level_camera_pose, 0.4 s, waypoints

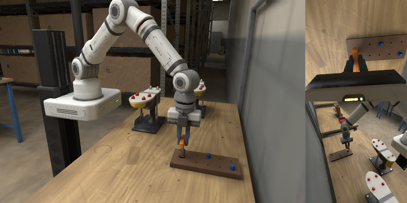R 112 358 649, 0 100 0, 96 0 -29, 15. Camera 442, 0 30 95, 100 0 0
R528590412500600500596500471015

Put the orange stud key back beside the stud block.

R528592412500600500596500471000
